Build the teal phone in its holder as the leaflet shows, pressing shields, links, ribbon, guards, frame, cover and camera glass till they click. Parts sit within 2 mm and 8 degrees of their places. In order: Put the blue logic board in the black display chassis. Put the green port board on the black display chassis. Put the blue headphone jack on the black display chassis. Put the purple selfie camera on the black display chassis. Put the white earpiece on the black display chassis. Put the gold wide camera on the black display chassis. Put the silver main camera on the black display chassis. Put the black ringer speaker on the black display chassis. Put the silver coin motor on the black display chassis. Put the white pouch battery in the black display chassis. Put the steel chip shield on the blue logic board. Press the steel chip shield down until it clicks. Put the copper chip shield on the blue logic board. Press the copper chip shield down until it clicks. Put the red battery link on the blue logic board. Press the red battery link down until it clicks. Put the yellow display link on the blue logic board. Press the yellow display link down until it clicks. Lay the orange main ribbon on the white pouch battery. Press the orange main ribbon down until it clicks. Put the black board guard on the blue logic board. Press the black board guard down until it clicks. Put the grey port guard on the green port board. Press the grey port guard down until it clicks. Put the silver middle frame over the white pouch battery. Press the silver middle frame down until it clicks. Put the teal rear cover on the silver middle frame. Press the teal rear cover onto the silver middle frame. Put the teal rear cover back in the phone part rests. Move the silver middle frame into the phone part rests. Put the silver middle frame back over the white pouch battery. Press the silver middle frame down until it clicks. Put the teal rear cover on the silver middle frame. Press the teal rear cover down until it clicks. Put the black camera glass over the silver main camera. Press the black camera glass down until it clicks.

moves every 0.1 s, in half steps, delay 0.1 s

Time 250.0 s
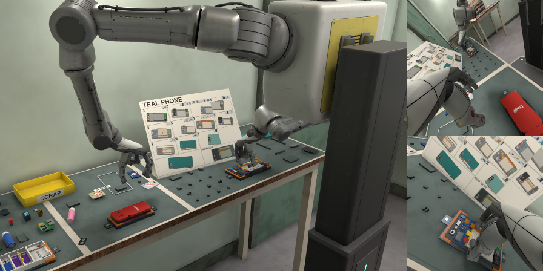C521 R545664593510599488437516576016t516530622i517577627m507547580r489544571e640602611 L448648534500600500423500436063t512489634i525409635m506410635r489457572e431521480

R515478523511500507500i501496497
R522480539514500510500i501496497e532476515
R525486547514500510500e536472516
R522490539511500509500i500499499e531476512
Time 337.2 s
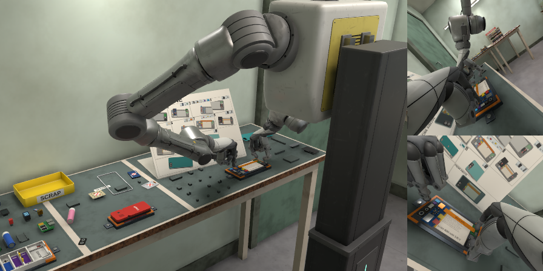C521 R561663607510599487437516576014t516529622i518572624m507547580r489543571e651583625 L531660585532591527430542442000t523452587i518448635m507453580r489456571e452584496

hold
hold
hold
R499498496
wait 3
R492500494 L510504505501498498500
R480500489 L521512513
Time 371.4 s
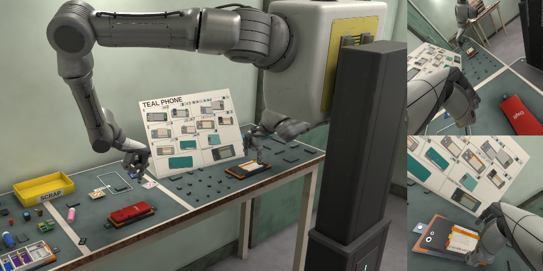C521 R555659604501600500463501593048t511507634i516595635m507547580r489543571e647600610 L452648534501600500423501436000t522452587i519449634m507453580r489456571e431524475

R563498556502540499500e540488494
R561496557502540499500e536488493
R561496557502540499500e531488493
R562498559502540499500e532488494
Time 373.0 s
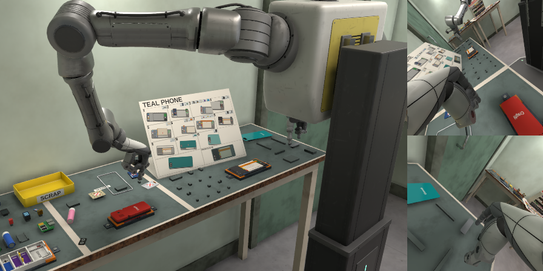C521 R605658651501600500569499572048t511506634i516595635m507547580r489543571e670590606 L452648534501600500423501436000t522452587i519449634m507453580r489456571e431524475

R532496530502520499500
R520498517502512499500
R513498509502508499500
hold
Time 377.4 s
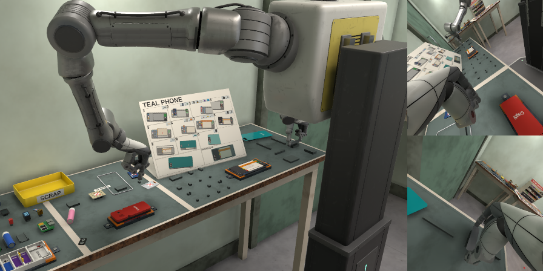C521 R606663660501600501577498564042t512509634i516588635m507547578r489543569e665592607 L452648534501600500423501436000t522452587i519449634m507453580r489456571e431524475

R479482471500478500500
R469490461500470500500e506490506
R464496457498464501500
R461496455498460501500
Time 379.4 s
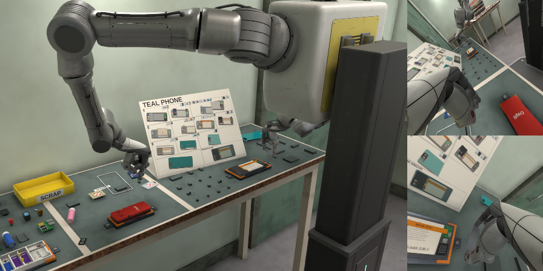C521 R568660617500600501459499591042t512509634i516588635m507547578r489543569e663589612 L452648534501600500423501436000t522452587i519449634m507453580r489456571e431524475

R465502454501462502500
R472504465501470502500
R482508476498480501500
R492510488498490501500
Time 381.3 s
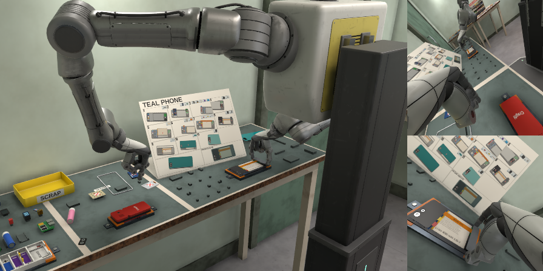C521 R560665608499600501437498577042t512509634i516588635m507547578r489543569e659592612 L452648534501600500423501436000t522452587i519449634m507453580r489456571e431524475

Rt500501500
R502500499i500499500
Rt500499500i500501500
hold
Rt500498500i500502500
hold
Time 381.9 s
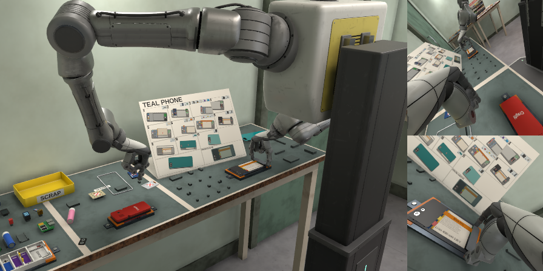C521 R560665608499600501437498578043t512508634i516589635m507547578r489543569e659592612 L452648534501600500423501436000t522452587i519449634m507453580r489456571e431524475

Rt500498500i500504500m500500501r500500501
Ri500505500m500500502
Rr500500502
R502494499t500501500
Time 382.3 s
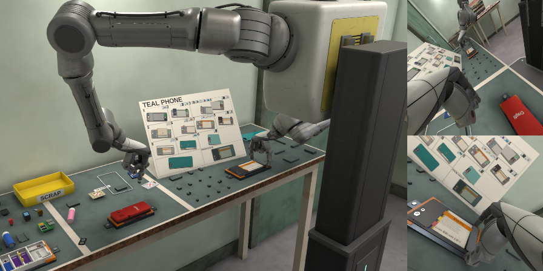C521 R560665608499600501437498578047t511506634i516594635m507547579r489543570e659592612 L452648534501600500423501436000t522452587i519449634m507453580r489456571e431524475

R502486499
R502476499
R505472496m500500501e498486513
R521480487496498495500
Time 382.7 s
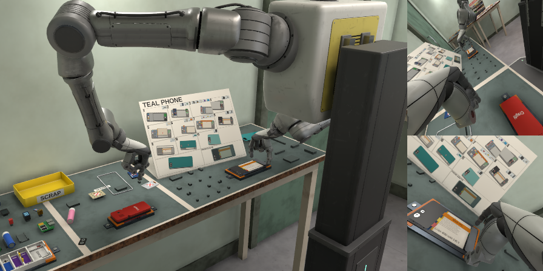C521 R560661608499600501437498578047t511507634i516595635m507547580r489543571e659590613 L452648534501600500423501436000t522452587i519449634m507453580r489456571e431524475

R539490478491498490500
R547496475489498491500
R539498478491500492500
R529500485494500494500
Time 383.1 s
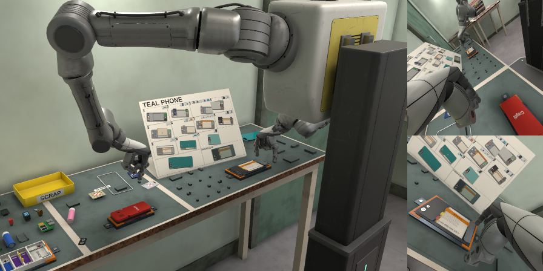C521 R567660604504600495436506577047t511507634i516595635m507547580r489543571e664586614 L452648534501600500423501436000t522452587i519449634m507453580r489456571e431524475

R516498491
R507498496498500499500
hold
hold
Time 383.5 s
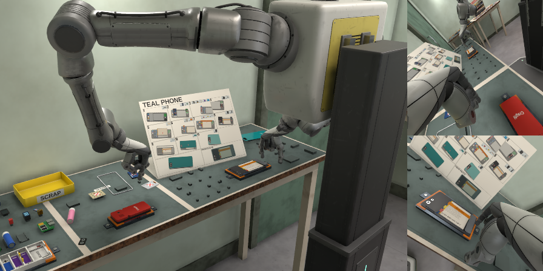C521 R570660602506600493436509577047t511507634i516595635m507547580r489543571e665586614 L452648534501600500423501436000t522452587i519449634m507453580r489456571e431524475

hold
R493502492
R485506486
R486508488499500498500
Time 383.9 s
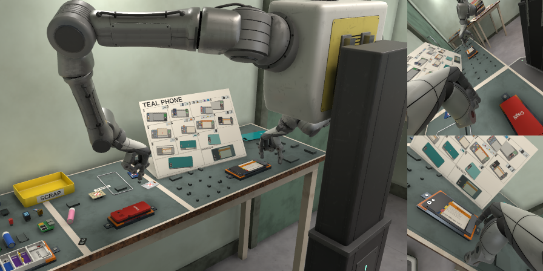C521 R568661600506600492436510577047t511507634i516595635m507547580r489543571e663588613 L452648534501600500423501436000t522452587i519449634m507453580r489456571e431524475

R494508494
R499508498
R502506499
R504506499
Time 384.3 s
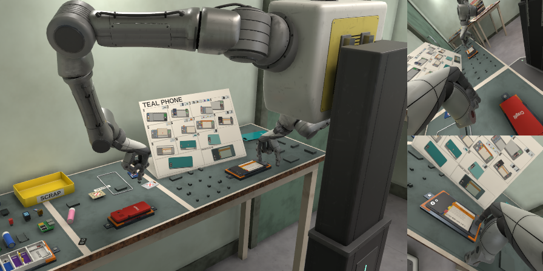C521 R567662600507599492437510577047t511507634i516594635m507547580r489543571e662589613 L452648534501600500423501436000t522452587i519449634m507453580r489456571e431524475

R504506499
R502510499e495500504
R502512499e493502504
R504518499e494504502
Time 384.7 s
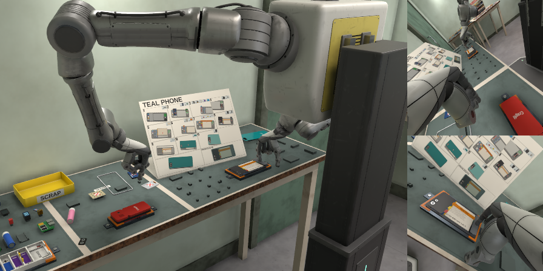C521 R567663600506600493436509577047t511507634i515594635m507547580r489543571e662589613 L452648534501600500423501436000t522452587i519449634m507453580r489456571e431525475

R504524499
R506530498i501502501
R508534498i502503501
R508534498
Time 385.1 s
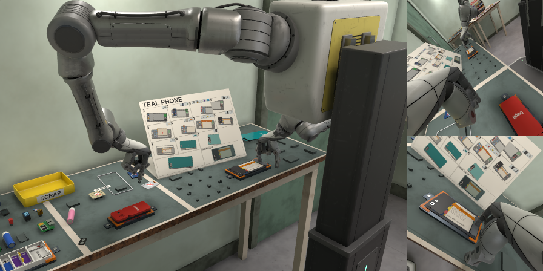C521 R567663600504600496436506577046t511507634i515592635m507547580r489543571e662590612 L452648534501600500423501436000t522452587i519449634m507453580r489456571e431525475

R508532498i503505501
R508520500
R508508500i504506501
R506498498i503506501
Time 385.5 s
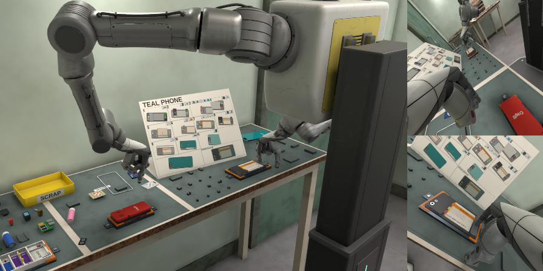C521 R567663600504600495437506577046t511507634i516593635m507547580r489543571e663590612 L452648534501600500423501436000t522452587i519449634m507453580r489456571e431525475

R504488499
R504484499497500497500i502505500
R502480499500500500500i499500500
R501480502i498497500
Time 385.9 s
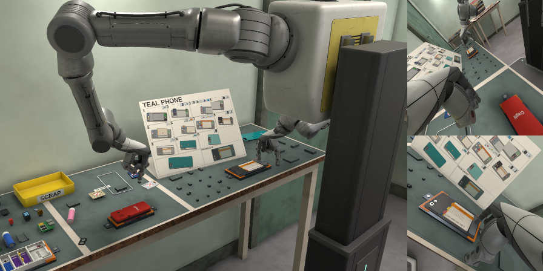C521 R568661600506600493437509577049t512507634i518598636m507547580r489543571e663589613 L452648534501600500423501436000t522452587i519449634m507453580r489456571e431524475

R495482512503498503500e496488514
R488492529506500505500e494488514
R483502541508500506500e493492512
R486506538506500506500e494494508
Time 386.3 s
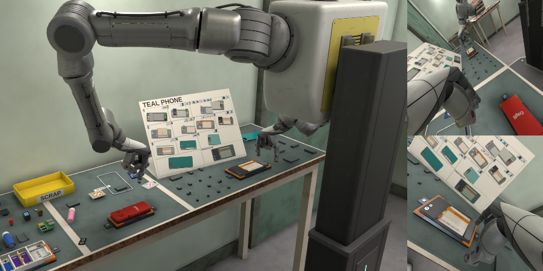C521 R565659606503600497436504577047t512507634i516595636m507547580r489543571e662587615 L452648534501600500423501436000t522452587i519449634m507453580r489456571e431524475

R491504526506500505500
R496502516
R498500507
R499500502501500502500
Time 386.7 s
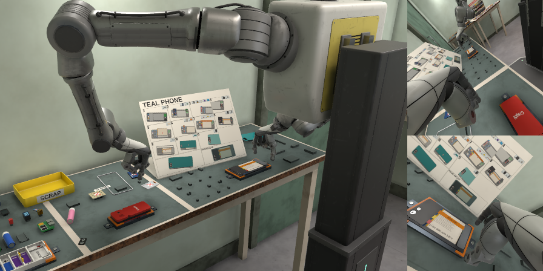C521 R564660610501600499436501577047t512507634i516595636m507547580r489543571e662586616 L452648534501600500423501436000t522452587i519449634m507453580r489456571e431524475

hold
R502500499
hold
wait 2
R514496512
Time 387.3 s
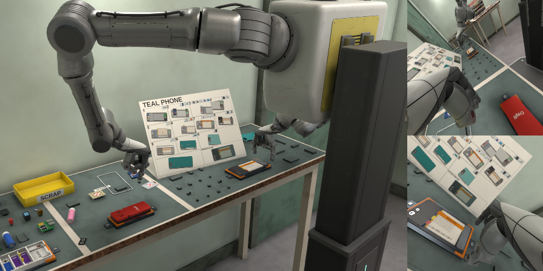C521 R563660610500600499436501577047t512507634i516595636m507547580r489543571e662586616 L452648534501600500423501436000t522452587i519449634m507453580r489456571e431524475

R532494528
R549492546
R562490559e547432517
R568488565e547422517
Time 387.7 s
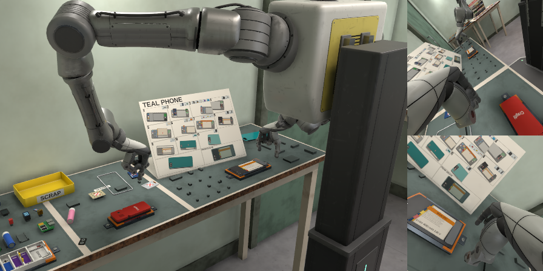C521 R572658618501600500436501577047t512507634i516595636m507547580r489543571e670577617 L452648534501600500423501436000t522452587i519449634m507453580r489456571e431524475

R568488565e543424512
R559490555e536434508
R549490546
R534492529
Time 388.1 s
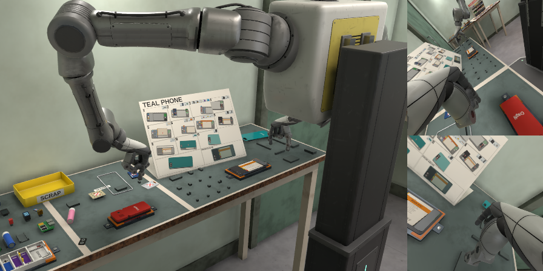C521 R584656630500600499436501577047t512507634i516595636m507547580r489543571e678563619 L452648534501600500423501436000t522452587i519449634m507453580r489456571e431524475

R520496517
R509498508
hold
hold
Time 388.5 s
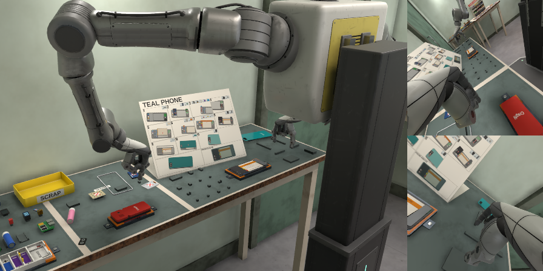C521 R587656633500600499436501577047t512507634i516595636m507547580r489543571e679560619 L452648534501600500423500436000t522452587i519449634m507453580r489456571e431524475

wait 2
R489500485t501502500i500499500
R472502469502500501500t501506500i500495500
R454504451t502509500i500492499
R442506440t502510500i500490499
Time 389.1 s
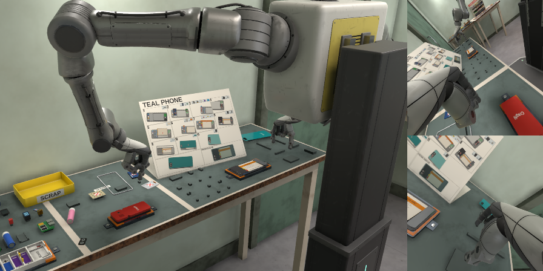C521 R583656629500600500436500577042t512511634i516592636m507547580r489543571e676566618 L452648534501600500423500436000t522452587i519449634m507453580r489456571e431524475

R434506434t502510500i500490500e451572496
R431506433i500495500e444574494
R434506434502500501500t500501500i500495500e441574491
R436508436t500499500i500496500
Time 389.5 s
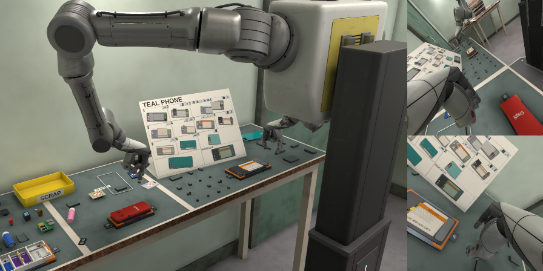C521 R569658616500600501436499577026t514522634i516582635m507547580r489543571e666582616 L452648534501600500423500436000t522452587i519449634m507453580r489456571e431525475

R454510451501504502500t500501500i500497500
R472516469500506500500t501514498i501486498m500500499r500500499
R488516487500506500500t500501500i500499500m500501500r500500501
R496512495501504502500t500504499i500496499r500500501
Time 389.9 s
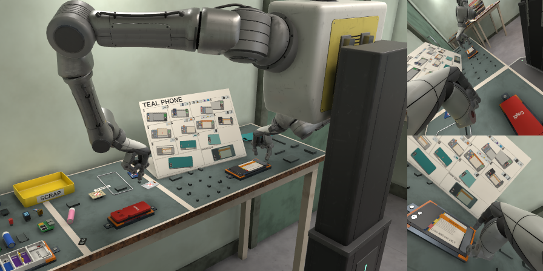C521 R560661608500600502438499579016t515527633i517573635m507547580r489543571e659592613 L452648534501600500423501436000t522452587i519449634m507453580r489456571e431524475

R502508499501504502500t499494501i499507501r500500501
R504510499500502500500
R502510499
R502508499t500499500
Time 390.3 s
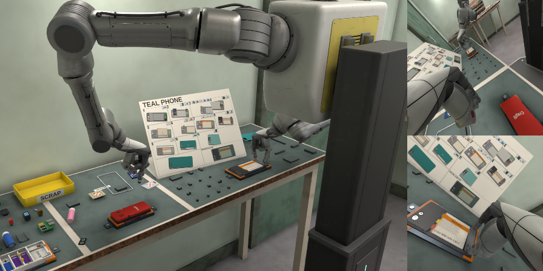C521 R560663608499600502440498580023t514523634i516578635m507548580r489543572e659593612 L452648534501600500423501436000t522452587i519449634m507453580r489456571e431524475

R502506499
R502506499
hold
R502506499
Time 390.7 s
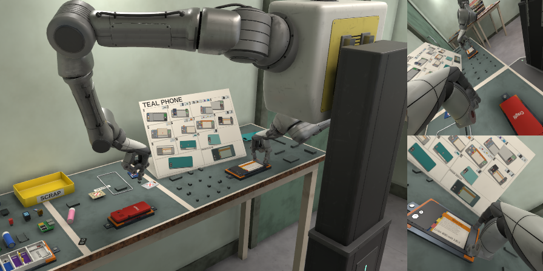C521 R560664608499600502440498580024t514522634i516578635m507548580r489543572e658593611 L452648534501600500423501436000t522452587i519449634m507453580r489456571e431525475

R502506499500504500500
R502506499500506500500
R503506497500508500500
R503506497500508500500
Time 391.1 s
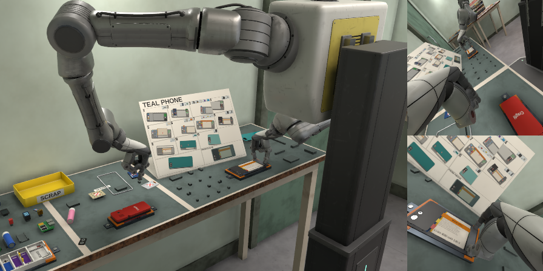C521 R560664608499600501442499581024t514522634i516578635m507548580r489543572e658594611 L452648534501600500423501436000t522452587i519449634m507453580r489456571e431525475

hold
hold
R504502499t500501501
R504498501e495496506
